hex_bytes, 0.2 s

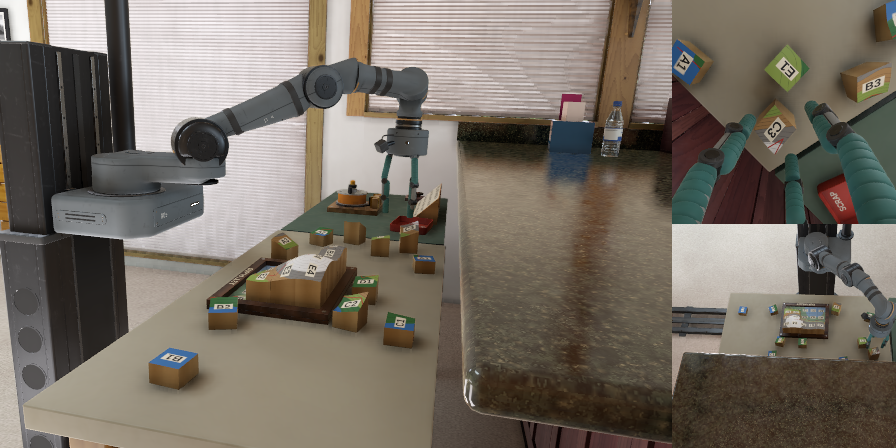R 176 251 1258, -1 100 0, -99 -1 14, 66. Base. Camera 361, 1 23 97, 100 -4 0

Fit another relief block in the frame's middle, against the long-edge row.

7D07EB80780080479F7BB800800800
